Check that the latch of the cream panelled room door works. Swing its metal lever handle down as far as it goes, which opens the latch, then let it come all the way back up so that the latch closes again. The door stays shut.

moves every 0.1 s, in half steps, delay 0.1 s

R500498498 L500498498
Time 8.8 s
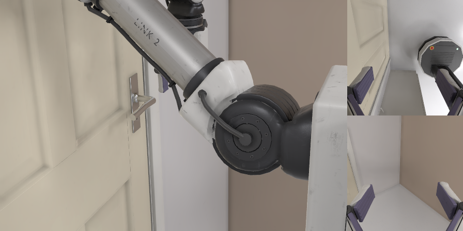C522 R711624493455507589589490545096e727548412 L504596529500600500593500464096e463515467

L496500502502500508500
L492504512506498520500
L488510522511498534500
L485512534515498546500
L481514542517498552500
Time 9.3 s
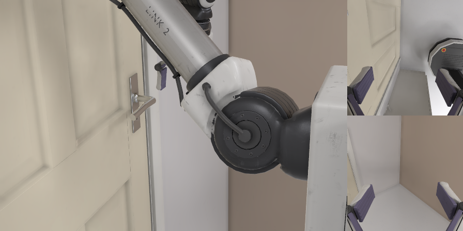C522 R711623493455507589589490545096e727548412 L502598533483598504592518465096e470510470

L477516546517500554500
L475518552519500554500
L473520559521500554500
L475520562521500548500
L479522560521502538500
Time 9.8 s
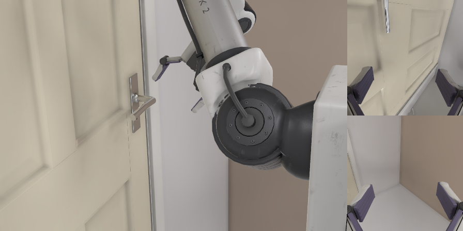C522 R711624493455507589589490545096e727548412 L497603547440578518573563473096e498505485

L485516542516502524500
L490506516
hold
L496496496502500500500
L498498498502500500487
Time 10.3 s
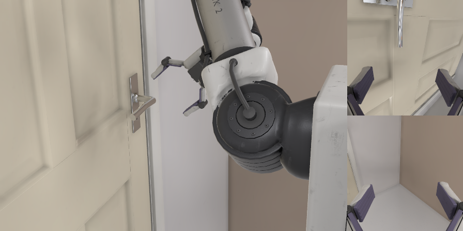C522 R711623493455507589589490545096e727548412 L494605554430567524563574478096e507510494

L492506512
L481514528500502502467
L465526547500504504500
L451536559502504504484
L443544557
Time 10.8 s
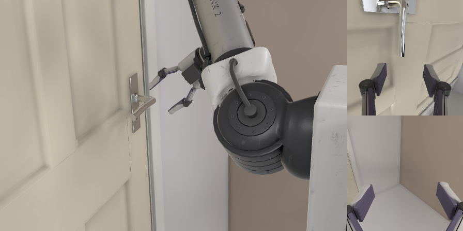C522 R711624493455507589589490545096e727548412 L490609561429566525562575477058e506514497

L445544545502502502500
L451540531
L458534517
L466528511
L476520504
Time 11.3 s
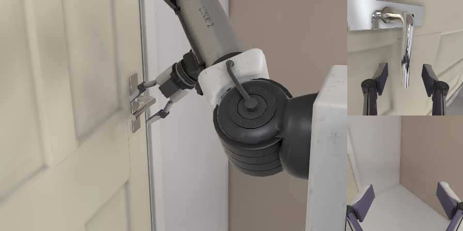C522 R711624493455507589589490545096e727548412 L478619571428565526561576478056e500527503

L486510502
hold
hold
L500498498500500500460
L498498498500500500460
L498498498500500500460
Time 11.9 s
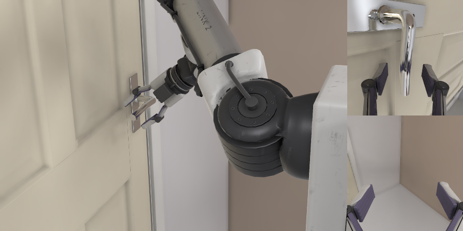C522 R711624493455507589589490545096e727548412 L475622572428564527560576478056e499530504

L500498496500500500460
L500498496500500500479
hold
hold
hold
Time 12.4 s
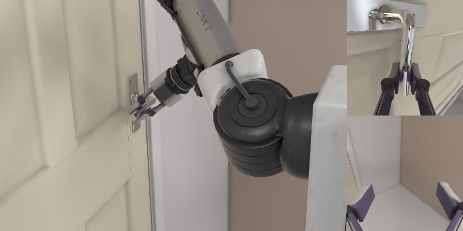C522 R711624493455507589589490545096e727548412 L475622572428565526561576478015e499530504

hold
hold
L498496496
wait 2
L498496496500504502500
L494502498508504498500
L490510500518504496500
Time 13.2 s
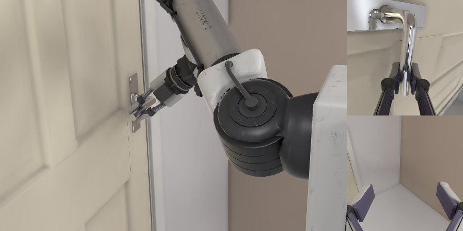C522 R711624493455507589589490545096e727548412 L474622572429565527561576479015e498529504

L490520502528502491500
L492526504534500487500
L494528508536500485500
L494528510534500485500
R498498498 L494526512534500485500
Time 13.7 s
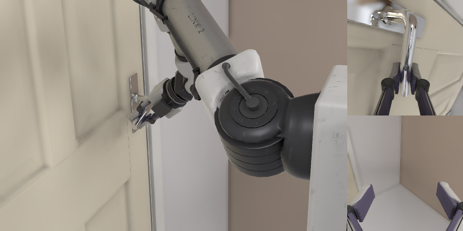C522 R711624493455507589589490545096e727548412 L475627573435561546568573500015e492531503

L494526514536500485500
L496526516536500485500
L496524518536500485500
L496522520536500485500
L496520520532500485500
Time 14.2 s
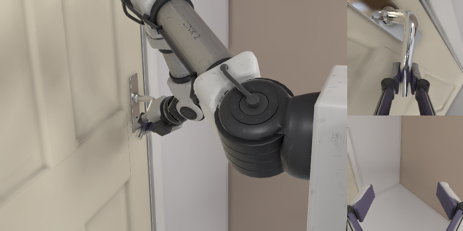C522 R711624493455507589589490545096e727548412 L476633576442550564576561522015e489537504

L494512516520500490500
L492504510508500496500
hold
hold
L490498502490500502500
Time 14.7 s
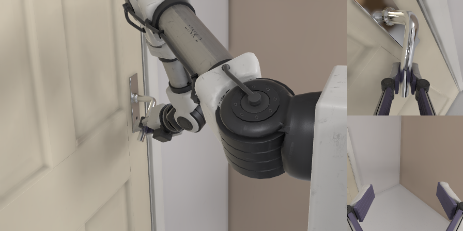C522 R711624493455507589589490545096e727548412 L476634577444545569578555528015e489541506

L488490494474500506500
L486484490464500511500
L486480488464498513500
L488480490466498513500
L488478490466500513500
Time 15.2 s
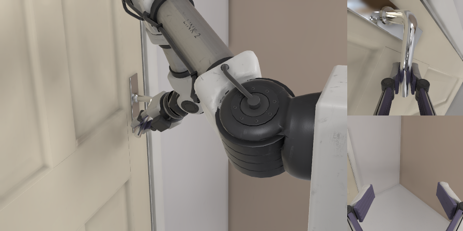C522 R711624493455507589589490545096e727548412 L475631575440556556573567512015e489536503

L488478492464500513500
L488476492466500515500
L488476494466500515500
L488476494468500515500
L490480496470500513500
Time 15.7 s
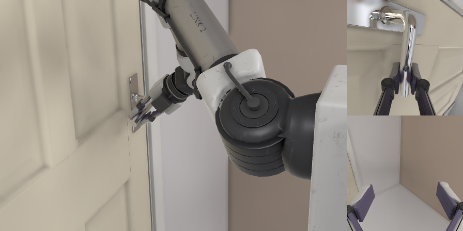C522 R711624493455507589589490545096e727548412 L474624573432564536565575488015e493531503

L490484496476500510500
L490490498486500506500
hold
hold
L490494498496502502529
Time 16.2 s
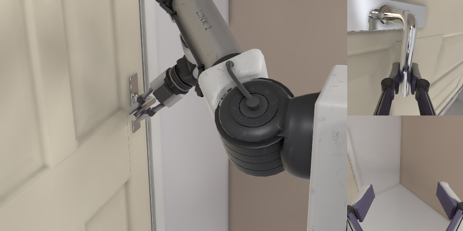C522 R711624493455507589589490545096e727548412 L474622572429565527561576479015e498530504

hold
hold
hold
R500500500 L504498498500502502510
R502500498 L522484492
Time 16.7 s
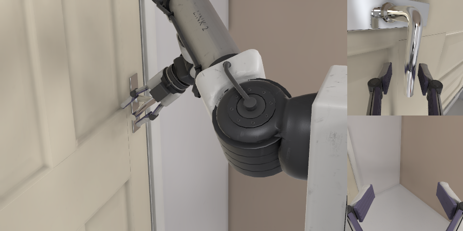C522 R710623493455507589589490545096e727548412 L473622572429565527561576478047e497530504

R500498498 L538464483500500500524
L556444475
R498498496 L569432469500500500531
L577426467
L579426466
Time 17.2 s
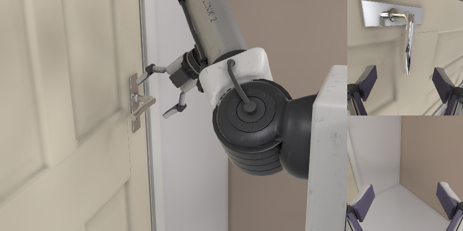C522 R711623493455507589589490545096e727548412 L486610567428564528560577477095e503521501

R500498498 L571436471
L554450477
L528470485
hold
L498500498
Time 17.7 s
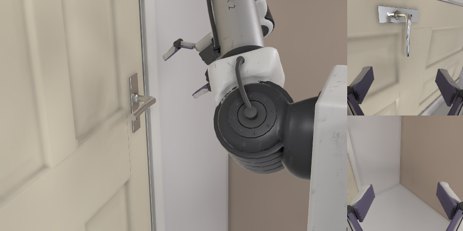C522 R711624493455507589589490545096e727548412 L500597562428564528560577477096e516508494

hold
hold
hold
hold
hold
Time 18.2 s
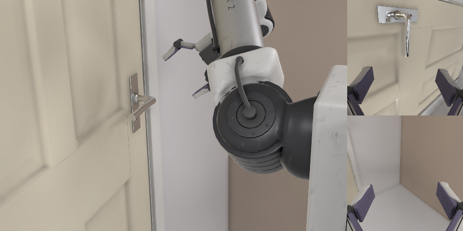C522 R711624493455507589589490545096e727548412 L500598562428564527560577477096e516508494

hold
hold
hold
hold
hold
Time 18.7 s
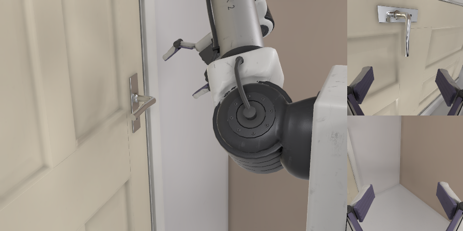C522 R711624493455507589589490545096e727548412 L500598562428564527560577477096e516508494

hold
hold
hold
hold
hold
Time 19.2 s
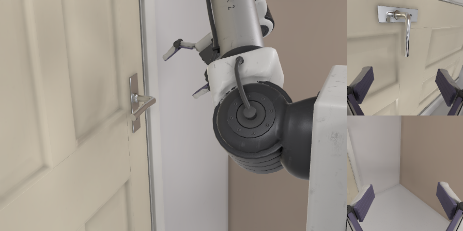C522 R711624493455507589589490545096e727548412 L500598562428564527560577477096e516508494

done
